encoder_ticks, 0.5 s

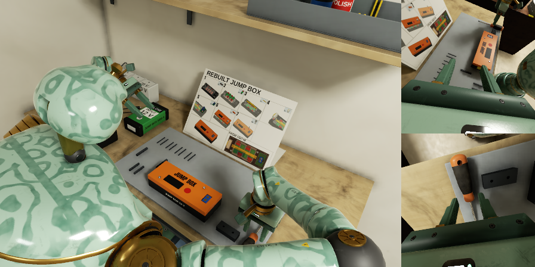R joints 119 50 -124 117 -110 80 -146, 439 -240 61, -1 -1 -100, -12 99 -1, 44. L joints 36 46 10 113 144 -123 -172, 453 280 230, 24 -78 -58, -95 -30 0, 55. Torso joints 284. Base. Camera -56 -440 804, 59 52 -61, 69 -72 5
3398,2612,634,3379,795,2959,384,44,2458,2568,2167,3336,3683,651,93,55,284,0,0,2048

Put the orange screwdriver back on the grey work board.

3565,2649,665,3435,837,3055,348,81,2457,2567,2167,3336,3683,651,93,55,285,0,0,2048
